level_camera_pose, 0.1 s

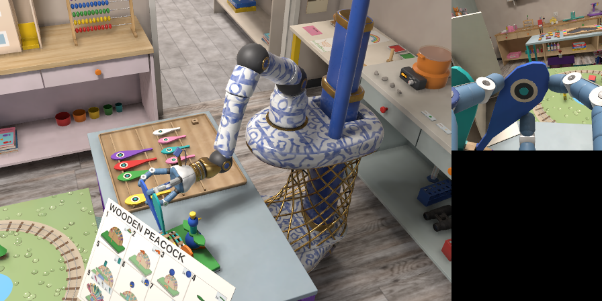R -206 970 1028, -83 2 -55, -40 66 64, 50, tips 0 -35 146, 28 17 146, -26 16 145. Base. Camera 1140, 1 62 78, 100 -2 0
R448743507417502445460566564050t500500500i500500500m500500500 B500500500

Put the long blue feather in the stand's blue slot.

R449744506417503445460566564035t500506499i495493498m502498499
